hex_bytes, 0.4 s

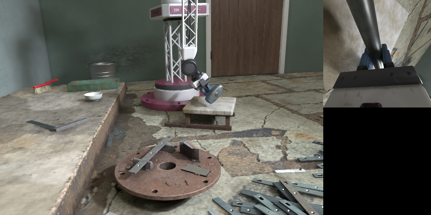R 250 338 1524, 56 82 10, 80 -57 20, 25. Camera 404, -1 27 96, 100 5 0

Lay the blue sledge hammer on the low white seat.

81679F942B4D7CB7D1FEE
